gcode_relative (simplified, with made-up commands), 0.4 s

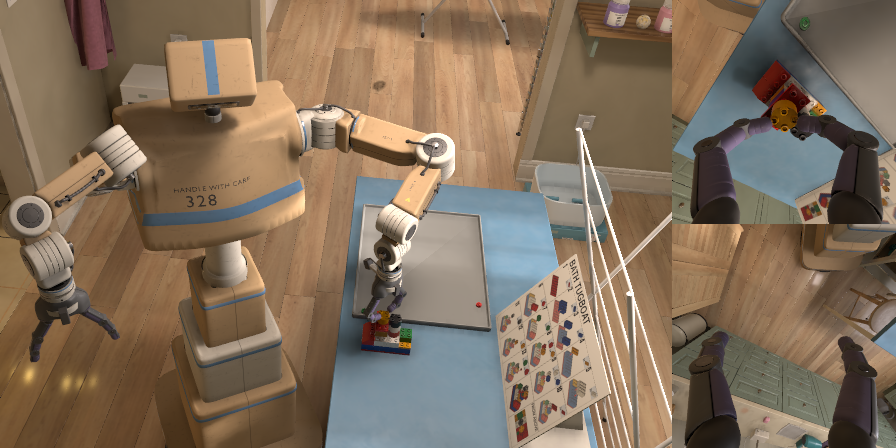R 406 -394 368, 0 0 -100, 0 100 0, 126, tips 0 -74 146, 0 74 147. L 360 316 111, 2 0 -100, -28 96 -1, 26, tips 0 22 130, 0 -20 130. Base. Camera 1354 -312 1431, -68 33 -66, 40 92 5

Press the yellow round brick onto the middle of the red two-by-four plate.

T1 G91 G1 X-0.2 Y-0.3 Z-0.1
T2 G91 G1 X0.1 Y-0.6 Z-8.4 A0.0 B0.0 C0.0 S11.0
